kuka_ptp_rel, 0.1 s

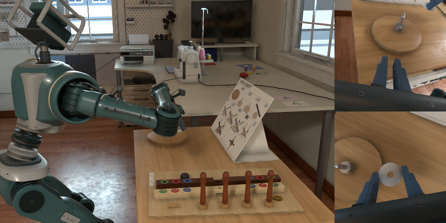R joints 70 46 -73 111 -126 80 54, 527 -170 104, 50 6 -86, 16 -99 2, 42. L joints 18 47 -27 121 -115 50 -13, 462 121 87, 50 -69 -52, -80 -59 1, 12. Torso joints 265. Base. Camera -391 -1362 625, 56 78 -29, 81 -59 -1

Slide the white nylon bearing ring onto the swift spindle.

R: PTP_REL {A1 1.68, A2 -2.76, A3 -1.62, A4 -0.19, A5 0.09, A6 0.09, A7 1.26}
R: GRIP(32.3)
L: PTP_REL {A1 0.12, A2 0.04, A3 0.06, A4 0.09, A5 0.07, A6 0.13, A7 0.12}
SET_torso({t1 -1.2})
